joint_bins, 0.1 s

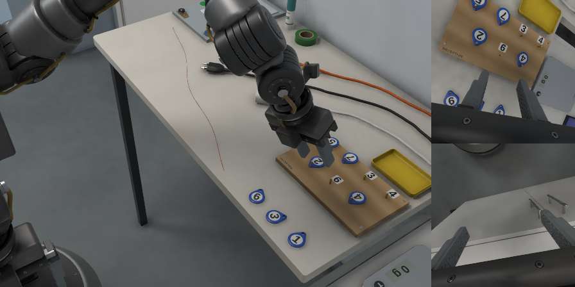R joints 131 -17 -122 76 -53 48 -172, 504 85 118, 0 0 -100, 0 100 0, 110. L joints -30 136 8 93 -58 13 44, 509 629 115, 17 38 -91, 95 20 25, 44. Torso joints 605. Camera 954 127 755, -61 39 -69, 54 84 -1

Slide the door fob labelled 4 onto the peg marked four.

128 128 128 128 128 128 128 255 119 128 129 122 132 118 101 102 128
